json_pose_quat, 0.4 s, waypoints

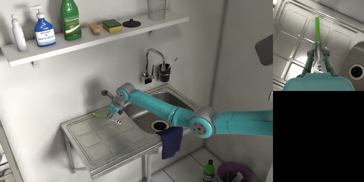R 1147 373 884, 46 23 -86, 45 -89 0, 10. Camera 87 851 1790, 71 -44 -54, -54 -84 -2
{"arm": {"position": [1.147, 0.373, 0.884], "rotation": [0.062, -0.938, -0.221, -0.260], "gripper": 0.010}}

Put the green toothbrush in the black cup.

{"arm": {"position": [1.116, 0.313, 0.919], "rotation": [0.122, -0.950, -0.041, -0.284], "gripper": 0.000}}
